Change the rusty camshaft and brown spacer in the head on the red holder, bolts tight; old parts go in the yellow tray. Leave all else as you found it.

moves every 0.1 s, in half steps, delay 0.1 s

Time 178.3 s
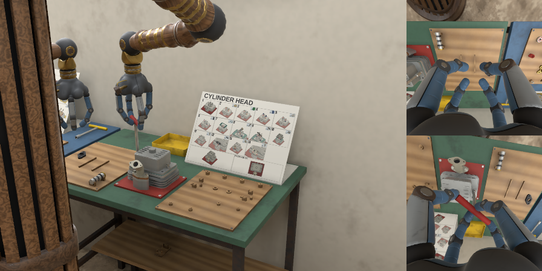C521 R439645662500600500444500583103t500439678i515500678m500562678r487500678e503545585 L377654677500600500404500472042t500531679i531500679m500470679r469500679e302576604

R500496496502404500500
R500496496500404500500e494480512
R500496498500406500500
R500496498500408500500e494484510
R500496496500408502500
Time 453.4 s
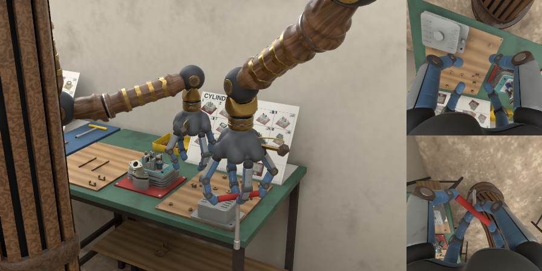C521 R522641512500600500404500473103t500439678i514500678m500561678r487500678e557506439 L494663609500600500414500448080t500555679i544500679m500455679r455500679e393610588

L539496449498516500500t500488500i488500500m500513500r512500500
L539498451498518500500t500488500i494500500m500506500r505500500
L537500453500518498500t500488500i495500500m500505500r506500500
L533502457500516498500i499500499m500502499r501500499
L531506462500512498500t500499499i493500498m500507498r508500498
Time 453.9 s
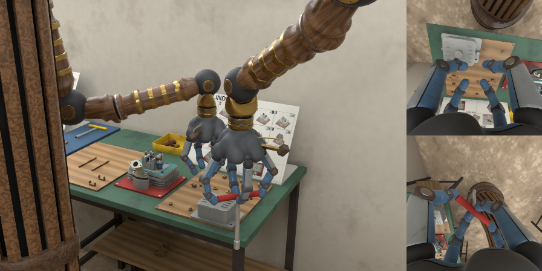C521 R522641512500600500404500472103t500439678i514500678m500561678r487500678e557506439 L505663595500600500407500463048t500536679i532500679m500468679r467500679e403608588

L526514468498510498500t500499500i499500500m500501500r502500500
L520518474498510500500r499500500
L512522482500508500500t500495499i497500498m500503498r502500498
L508524488500504498500t500499500i501500500m500499500r499500500
L504524492i500501500m501500500
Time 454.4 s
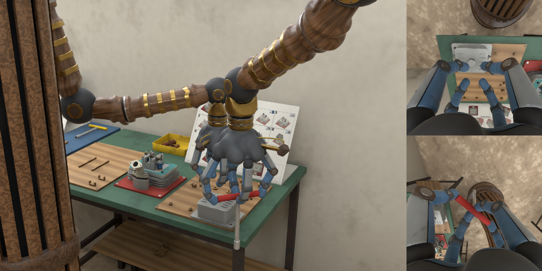C521 R522641512500600500404500472103t500439678i514500678m500561678r487500678e557506439 L511669588499600500404499472041t500532678i528500678m500471678r471500677e407607587

L500520496t500498499i497500499m500503499r503500499
L498518500500502498500t500496499i494500498m500506498r506500498
L498516500m500506498
Lt500502501i505500502m500496502r497500502
L496502500t500502501
